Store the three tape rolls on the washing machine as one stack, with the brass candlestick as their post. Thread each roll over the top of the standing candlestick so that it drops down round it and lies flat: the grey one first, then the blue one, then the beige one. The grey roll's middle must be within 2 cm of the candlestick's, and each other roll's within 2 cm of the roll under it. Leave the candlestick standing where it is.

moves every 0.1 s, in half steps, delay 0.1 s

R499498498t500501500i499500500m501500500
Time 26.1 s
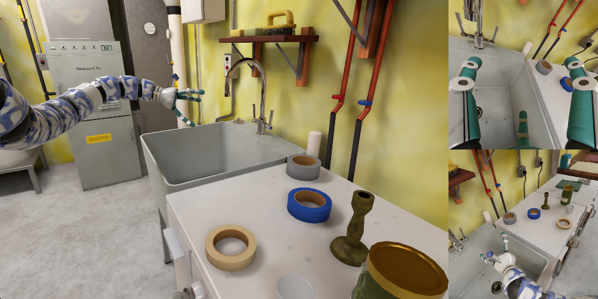C524 R470560506595532506504508400142t500418647i571541647m429541647e370550445

R509500491498498501500t500512500i490494500m510494500
R525504483493494505500
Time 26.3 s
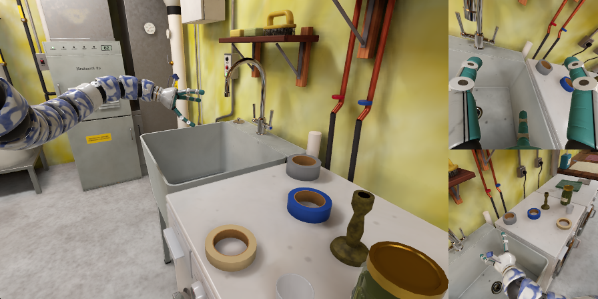C524 R470560506595532506504507400142t500419647i570541647m430540647e370550445

R551510464487488509500t500511499i491495499m509495499
R575514450482482513500t500507499i491495499m509495499
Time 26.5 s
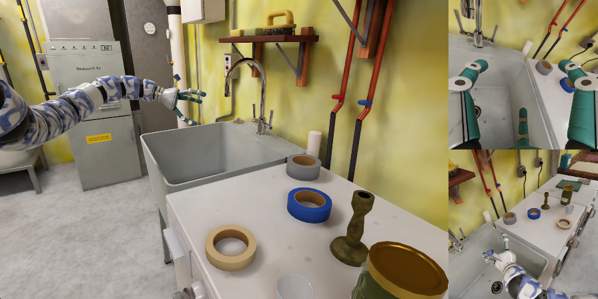C524 R473561504594533507506505400126t500429647i561535647m439535647e370550445

R596522435477478516500t500506500i490495500m510495500
R608522427475476517500t500505500i490494500m510494500
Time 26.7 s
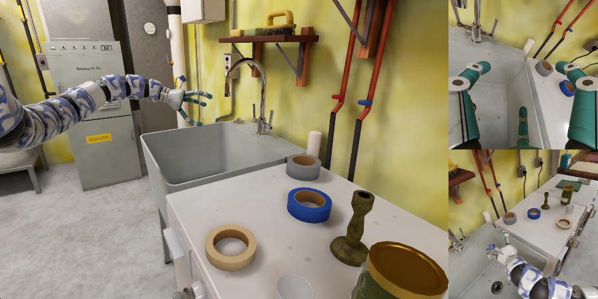C524 R480562500592538510511500401116t500433646i557533646m443533646e372548443

R614522425474474518500t500506500i489494500m511494500
R611524425474474518500t500507500i490494500m510494500
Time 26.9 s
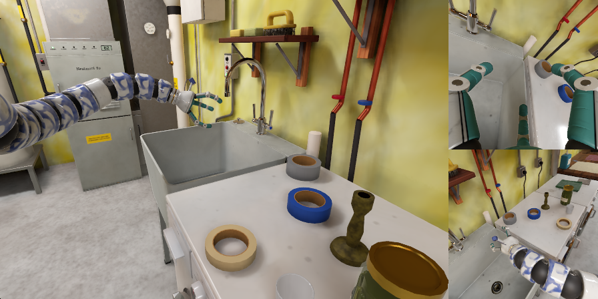C524 R489565494589544514519493402104t500437647i551529647m449529647e377545440

R612522429474474518500t500508500i490494500m510494500
R612522426474474518500t500508500i490494500m510494500
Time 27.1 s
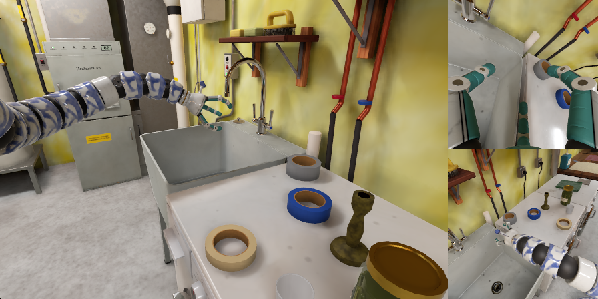C524 R499567488585550517527487405092t500441646i544526647m456526647e383543438

R610524427474472518500t500509500i490494500m510494500
R609526429475470517500t500509500i490494500m510494500
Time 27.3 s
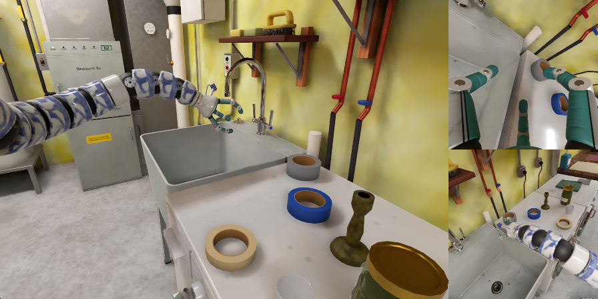C524 R509570482581556519535481408080t500446646i539522647m461522647e392541437

R610526430477468516500t500510500i496497500m504497500
R610530430479466515500t500512500i496497500m504497500
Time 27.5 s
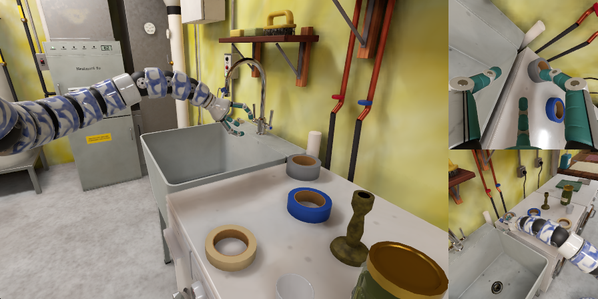C524 R519572476576561521543476413067t500452647i533519647m467519647e402540434

R609532429479466515500t500512500i497498500m503498500
R608536427479466515500t500503500i493496499m507496499
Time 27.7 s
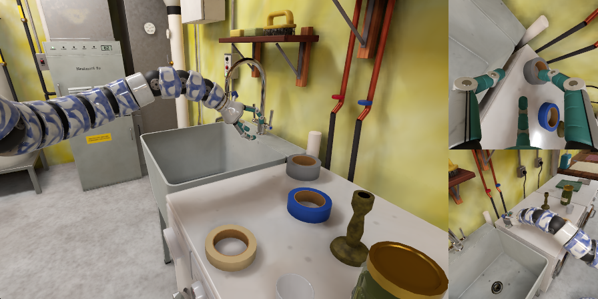C524 R528575470571566524553473419060t500459647i532518647m468518647e413540431

R609534429480466517500t500513497i480489493m520489493
R609536429480464517500t500506499i493497498m507497498
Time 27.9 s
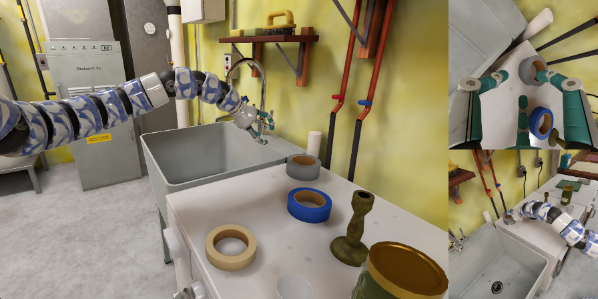C524 R538579464566571527561470427052t500462647i528516646m472516646e425539426

R601544439483466514500t500515496i487493495m513493495
R591556448486472512500t500497502i511506504m489506504
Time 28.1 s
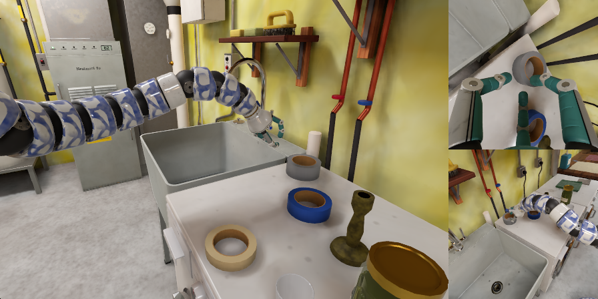C524 R548582458559575528570469435033t500470645i519511643m481511643e439538419

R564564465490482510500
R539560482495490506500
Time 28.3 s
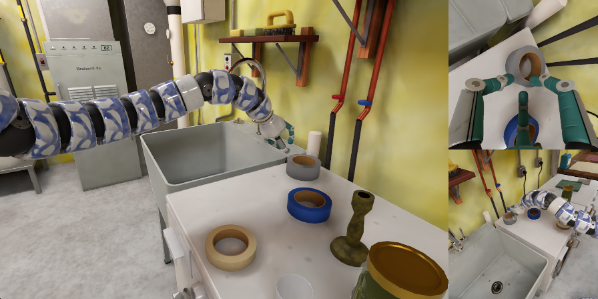C524 R555587454555578530576469442035t500472645i521512644m479512644e452538411

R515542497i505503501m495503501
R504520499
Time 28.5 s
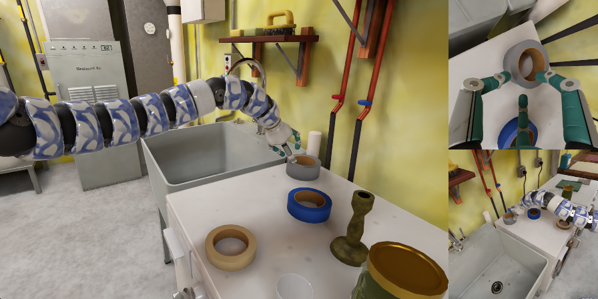C524 R558592453552580530578469445050t500467647i528516647m472516647e459539405

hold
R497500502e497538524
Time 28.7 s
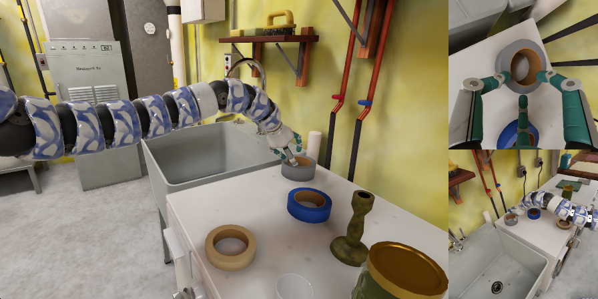C524 R559594452552580530578470445051t500467647i529517647m471517647e461540404

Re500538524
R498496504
